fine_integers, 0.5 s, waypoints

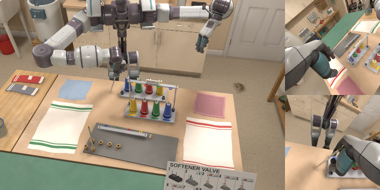R 303 -58 154, 10 -17 -98, -81 55 -18, 1, tips 24 43 133, 27 74 135, 9 54 93. L 524 454 505, 0 0 -100, -77 64 0, 46, tips 21 -25 153, 34 -91 155, 9 -91 154. Base. Camera 1786 -71 1372, -71 9 -69, 12 99 1
30273,-5769,15370,-14476,27577,-3112,78,2393,4288,13277,2681,7406,13502,884,5407,9283,52430,45404,50467,13359,-28409,6,4582,2105,-2490,15317,3370,-9107,15450,891,-9118,15448,0,0,0

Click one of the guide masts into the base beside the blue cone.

34249,-6824,15851,-15706,29196,-429,128,2403,4295,13277,2682,7405,13495,881,5415,9254,52440,45389,50463,13357,-28408,3,4642,2128,-2481,15314,3367,-9113,15448,886,-9125,15441,14,-1,1
